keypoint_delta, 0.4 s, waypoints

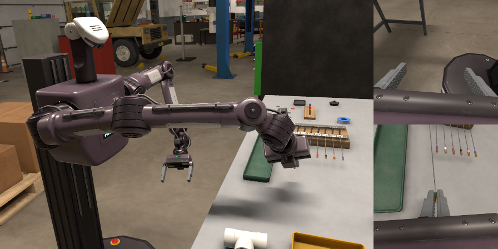R 289 424 806, 42 71 56, 90 -28 -33, 5. L -82 689 1205, -15 47 -87, -97 10 23, 110. Camera 1343, -2 34 94, 100 5 0

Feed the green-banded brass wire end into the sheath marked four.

R499508499506494502498496505 L500500500500500500500500500
